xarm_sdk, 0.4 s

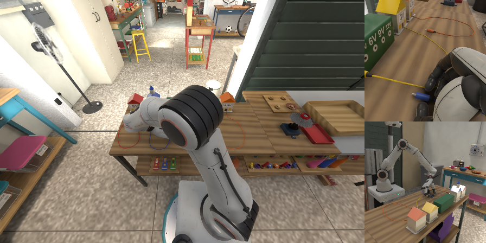R 504 275 859, 47 -1 -88, -3 -100 0, 14, tips 24 41 155, 25 91 156, 9 62 106, -14 57 94, -30 55 85. Camera 18 163 1516, 64 4 -77, 6 -100 0
arm.set_servo_cartesian([503.9, 274.5, 859.3, -179.8, -28.3, -1.6])
arm.set_gripper_position(86)
arm.move_thumb(24.4, 41.2, 154.6)
arm.move_index(25.1, 90.8, 155.9)
arm.move_middle(8.7, 61.7, 105.5)
arm.move_ring(-13.8, 57.2, 93.9)
arm.move_little(-29.9, 55.4, 84.5)

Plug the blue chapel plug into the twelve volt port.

arm.set_servo_cartesian([500.7, 272.7, 855.8, -179.8, -28.0, -1.8])
arm.set_gripper_position(62)
arm.move_thumb(24.5, 45.3, 154.6)
arm.move_index(24.9, 87.8, 156.8)
arm.move_middle(8.3, 62.0, 105.2)
arm.move_ring(-13.9, 57.1, 94.2)
arm.move_little(-30.2, 55.4, 84.5)
